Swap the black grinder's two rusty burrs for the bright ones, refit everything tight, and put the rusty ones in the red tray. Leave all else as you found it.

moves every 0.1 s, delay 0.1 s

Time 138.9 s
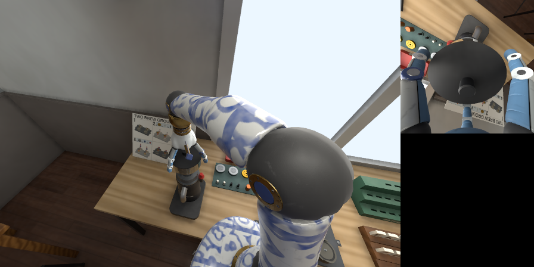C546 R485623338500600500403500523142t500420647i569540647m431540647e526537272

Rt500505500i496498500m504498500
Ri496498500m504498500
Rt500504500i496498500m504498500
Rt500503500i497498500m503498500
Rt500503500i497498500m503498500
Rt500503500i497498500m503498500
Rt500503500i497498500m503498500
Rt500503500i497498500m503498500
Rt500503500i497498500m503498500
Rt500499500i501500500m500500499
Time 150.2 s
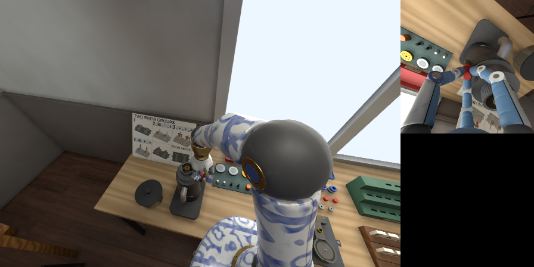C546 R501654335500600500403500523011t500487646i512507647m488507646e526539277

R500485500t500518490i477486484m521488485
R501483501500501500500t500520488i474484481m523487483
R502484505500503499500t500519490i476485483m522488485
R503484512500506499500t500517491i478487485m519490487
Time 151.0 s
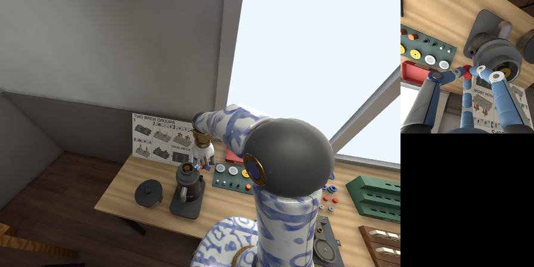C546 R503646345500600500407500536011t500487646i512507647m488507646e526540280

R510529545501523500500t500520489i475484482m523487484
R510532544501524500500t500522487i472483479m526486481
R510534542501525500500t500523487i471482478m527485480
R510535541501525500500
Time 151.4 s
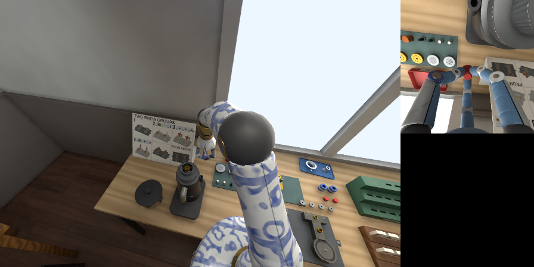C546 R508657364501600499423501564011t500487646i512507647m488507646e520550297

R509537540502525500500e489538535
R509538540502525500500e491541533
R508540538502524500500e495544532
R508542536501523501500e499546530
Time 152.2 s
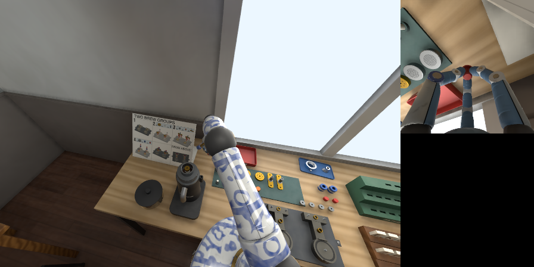C546 R514691395501600499480501598011t500487646i512507647m488507646e516588325

R501524504
R500514501t500520488i474483480m524486482
Rt500516491i479486485m519489487
R500501499
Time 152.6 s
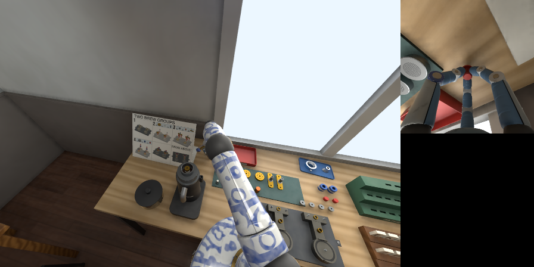C546 R515702398501600499488501599011t500487646i512507647m488507646e517598328

hold
R500500500
hold
R500501500
hold
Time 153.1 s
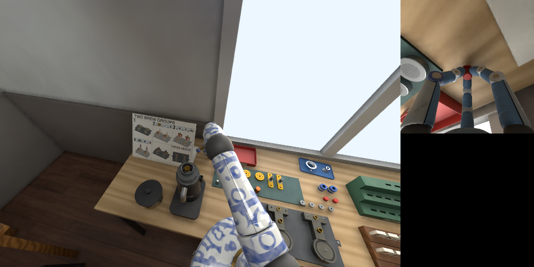C546 R515703398500600500488500599011t500487646i512507647m488507646e517598328

hold
hold
R501501500
R501502500500500501500
Rt501517490i477486484m521488486
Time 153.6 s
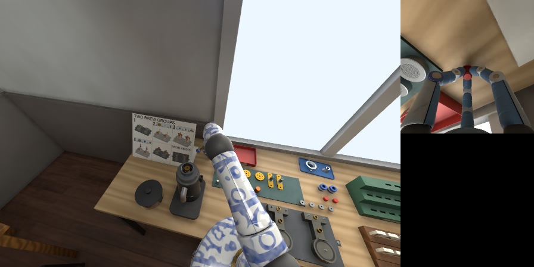C546 R515703398500600500488500599011t500487646i512506647m488507646e517598328

Rt501520489i475484482m523487484
Rt501522487i472483479m525485481
Ri471482478m527485480
R500500500
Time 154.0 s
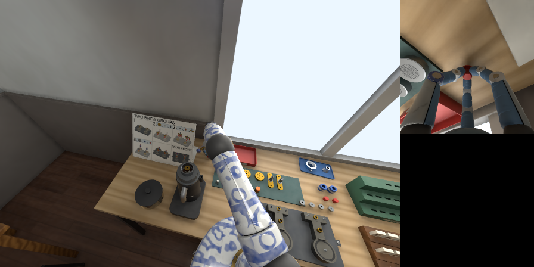C546 R515703398500600500488500599011t500487646i512506647m488507646e517598329

hold
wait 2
R500501500t501519489i475485482m523486484
R500501500500499500500t500508496i489493494m510494494
Rt500499500i500500501m500500501
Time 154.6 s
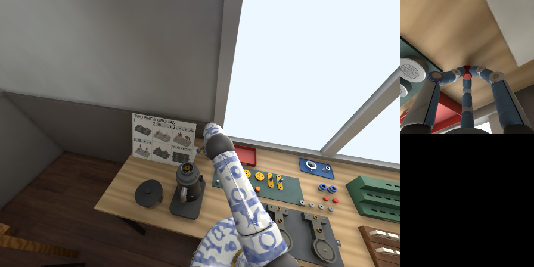C546 R515703398500600500488500599011t500487646i512506647m488507646e517598329

Rt500499500i501500500m499501500
Rt500499500i501501500m499501500
R501500499t500498499i501501499m499501499
R501489499500501500500t500496499i504502499m497502499
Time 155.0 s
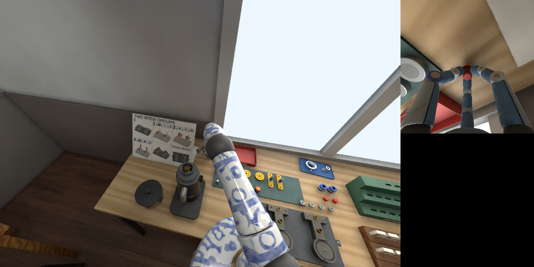C546 R515703398500600500487500599015t500485647i514507648m486508646e517598329

R500476500500503500500t500490500i510506499m490506500
R498462498500510500500t500486501i513508500m486508501
R497453494500518500500t500483501i515509500m484509501
R494448489500525500500t500482500i515509500m484509500
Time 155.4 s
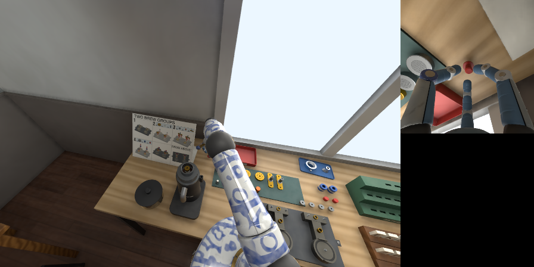C546 R515694397500600500494500600034t500475646i521512647m478513646e517592326

R492447484500530500500t500484500i514508500m486508500
R489449478500534500500m491505500
R487452473499536500500
R485456469499538500500e481468466
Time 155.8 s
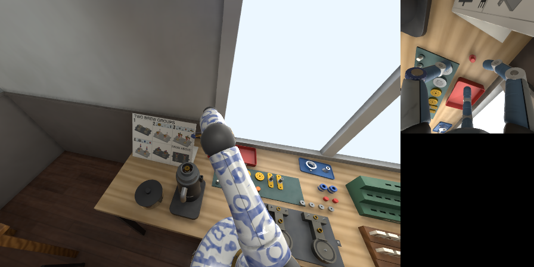C546 R511672391499600501536499593072t500456647i538522647m462522647e512575317

R483459466499539500500
R480461462499540500500
R479464460499541499500
R479468458499540499500
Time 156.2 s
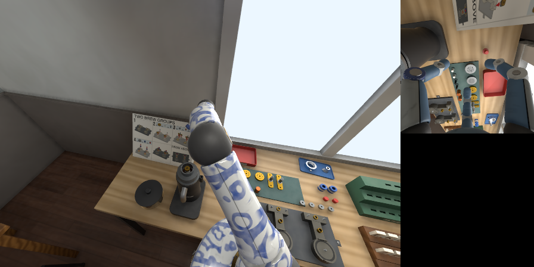C546 R504654377499600501581500559076t500454647i539523647m460523647e505561301

R478472456499539500500
R477475454500537500500e492481454
R476478454500534500500e494484455
R475484454499530500500
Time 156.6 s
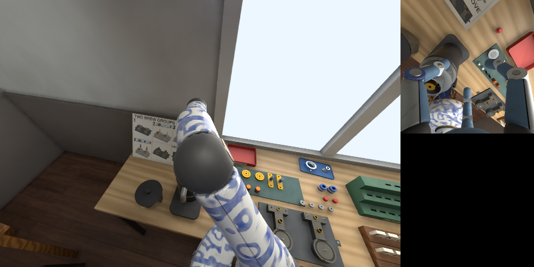C546 R495642358499600501600501506076t500454647i540523647m460523647e501551282

R478491457499525500500
R484501468499518499500
R490508481499511499500
R495507492499506500500
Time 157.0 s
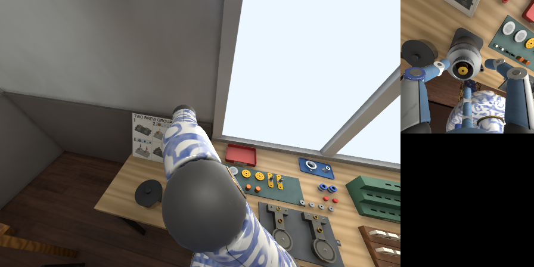C546 R487638341500600501595501469076t500454647i540523647m460523647e501546266

hold
hold
R500500500
hold
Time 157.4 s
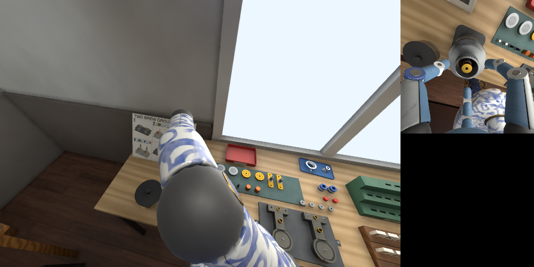C546 R485639339500600500593500464076t500454647i540523647m460523647e501546265

hold
hold
R500501500
hold
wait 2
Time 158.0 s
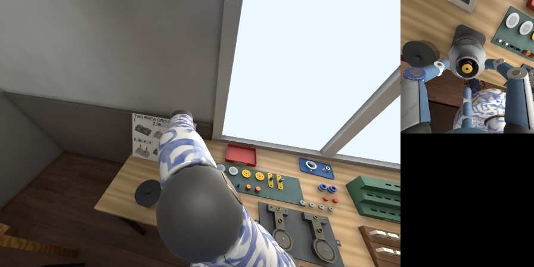C546 R485640339500600500593500464076t500454647i540523647m460523647e501546265

R501507500
R501515499
R500518499
R500516500
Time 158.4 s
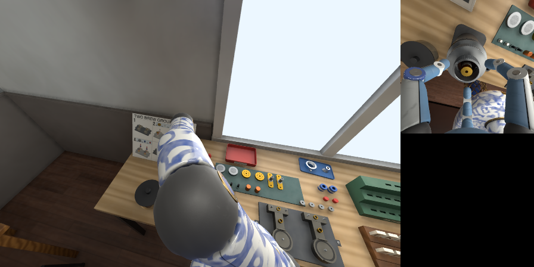C546 R485644338500600500593500464076t500454647i540523647m460523647e500547266

R501510500
hold
hold
hold
Rt500505500i496498500m504498500
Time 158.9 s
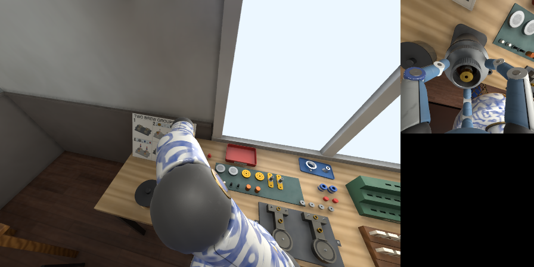C546 R486647338500600500593500464076t500454647i540523647m460523647e498548267

hold
Rt500505500i496498500m504497500
Rt500505500i495497500m504497500
Rt500505500m504497500
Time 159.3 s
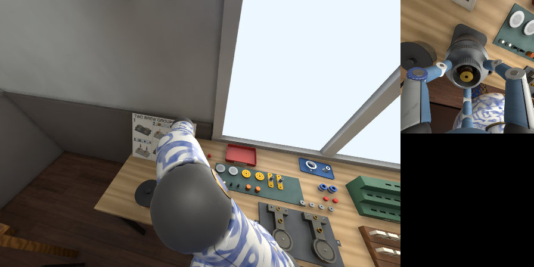C546 R486647338500600500593500464067t500459647i536521647m464521647e498548267

R500500500t500506500i495497500m505498500
Rt500501500i495497500m505498500
Ri495497500m505498500
Ri499500500m504497500
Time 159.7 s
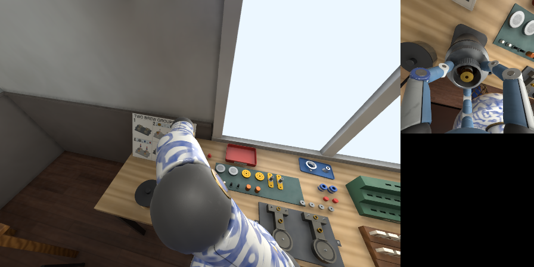C546 R485647338500600500593500464057t500462647i531518647m469518647e498548267

Rt500507498i494496498m506497498
Rt500516495i483490493m516491494
Rt500524492i473485488m525486489
R500499500500495500500t500524492i472484487m527484488
R500499500500487500500
R500499500500475500500i474483487
